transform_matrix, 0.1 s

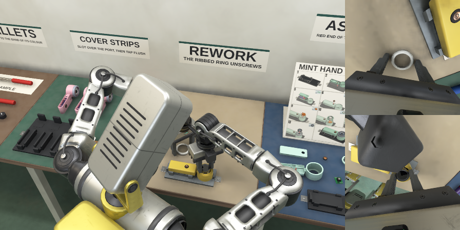R 391 -16 60, 0 0 -100, 88 -48 0, 35. L 444 126 13, 0 0 -100, -94 33 0, 70. Base. Camera -225 -417 1004, 55 48 -69, 63 -78 -4
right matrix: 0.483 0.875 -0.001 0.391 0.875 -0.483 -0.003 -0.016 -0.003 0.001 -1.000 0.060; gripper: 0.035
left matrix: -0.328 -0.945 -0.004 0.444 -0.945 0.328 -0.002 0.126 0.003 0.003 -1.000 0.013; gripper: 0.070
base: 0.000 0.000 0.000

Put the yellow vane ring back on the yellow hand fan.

right matrix: 0.484 0.875 0.000 0.391 0.875 -0.484 -0.003 -0.016 -0.003 0.001 -1.000 0.059; gripper: 0.050
left matrix: -0.328 -0.945 -0.003 0.444 -0.945 0.328 -0.002 0.126 0.003 0.003 -1.000 0.013; gripper: 0.051
